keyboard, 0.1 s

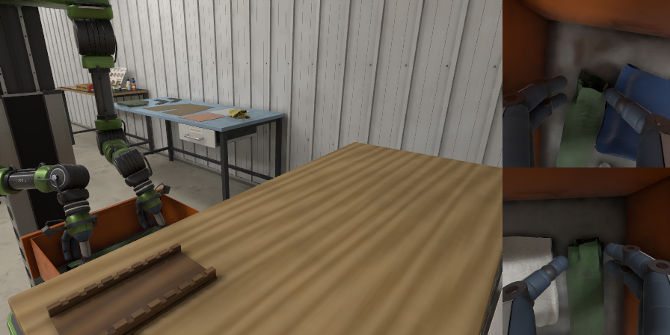R -491 538 742, -23 97 -1, -74 -17 65, 44, tips 0 -31 146, 12 30 146, -12 30 147. L -328 536 913, -4 97 23, 78 18 -60, 44, tips 0 31 145, 12 -30 147, -12 -30 146. Base. Camera 1279, 0 34 94, 100 1 0

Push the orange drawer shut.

R> r2 L> r2 x1
